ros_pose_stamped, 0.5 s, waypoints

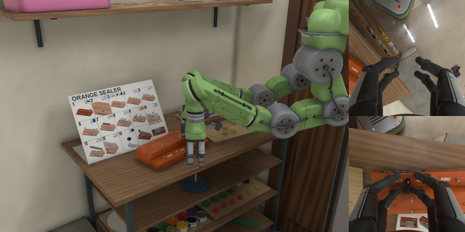R 533 84 85, 1 0 -100, 37 93 0, 27, tips 18 -22 146, 18 22 147, -18 14 147, -18 -15 148. L 423 361 144, 0 0 -100, -43 90 0, 35, tips 18 25 147, 18 -25 147, -18 -25 147, -18 25 147. Base. Camera 94 1296 716, 37 -85 -38, -92 -39 -1
right_pose: {position: {x: 0.5335, y: 0.0838, z: 0.0854}, orientation: {x: 0.188, y: 0.982, z: 0.002, w: 0.003}}
right_gripper: {position: 0.0272}
right_thumb: {thumb_x: 0.0184, thumb_y: -0.0215, thumb_z: 0.1464}
right_index: {index_x: 0.0184, index_y: 0.0217, index_z: 0.1467}
right_middle: {middle_x: -0.0184, middle_y: 0.0135, middle_z: 0.1466}
right_ring: {ring_x: -0.0184, ring_y: -0.0152, ring_z: 0.1480}
left_pose: {position: {x: 0.4229, y: 0.3605, z: 0.1438}, orientation: {x: 0.219, y: -0.976, z: -0.001, w: 0.000}}
left_gripper: {position: 0.0346}
left_thumb: {thumb_x: 0.0184, thumb_y: 0.0254, thumb_z: 0.1466}
left_index: {index_x: 0.0184, index_y: -0.0252, index_z: 0.1468}
left_middle: {middle_x: -0.0184, middle_y: -0.0252, middle_z: 0.1468}
left_ring: {ring_x: -0.0184, ring_y: 0.0253, ring_z: 0.1468}
base: {forward: 0.0000, left: 0.0000, turn_left: 0.000}

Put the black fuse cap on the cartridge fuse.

right_pose: {position: {x: 0.5329, y: 0.0832, z: 0.0916}, orientation: {x: 0.188, y: 0.982, z: 0.002, w: -0.001}}
right_gripper: {position: 0.0270}
right_thumb: {thumb_x: 0.0184, thumb_y: -0.0216, thumb_z: 0.1464}
right_index: {index_x: 0.0184, index_y: 0.0217, index_z: 0.1466}
right_middle: {middle_x: -0.0184, middle_y: 0.0061, middle_z: 0.1440}
right_ring: {ring_x: -0.0184, ring_y: -0.0081, ring_z: 0.1459}
left_pose: {position: {x: 0.4228, y: 0.3605, z: 0.1437}, orientation: {x: 0.219, y: -0.976, z: -0.002, w: 0.000}}
left_gripper: {position: 0.0351}
left_thumb: {thumb_x: 0.0184, thumb_y: 0.0260, thumb_z: 0.1467}
left_index: {index_x: 0.0184, index_y: -0.0256, index_z: 0.1469}
left_middle: {middle_x: -0.0184, middle_y: -0.0256, middle_z: 0.1469}
left_ring: {ring_x: -0.0184, ring_y: 0.0256, ring_z: 0.1469}
base: {forward: 0.0000, left: 0.0001, turn_left: 0.000}
